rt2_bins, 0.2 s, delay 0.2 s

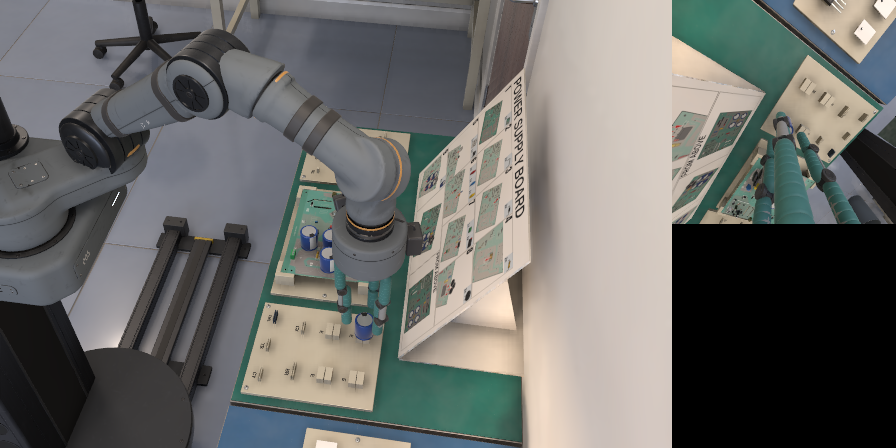R 601 -42 869, 0 0 -100, -26 -97 0, 42. Base. Camera 656 -700 1775, -10 67 -73, 99 15 0

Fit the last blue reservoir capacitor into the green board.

0 127 128 126 128 128 128 172 128 128 128
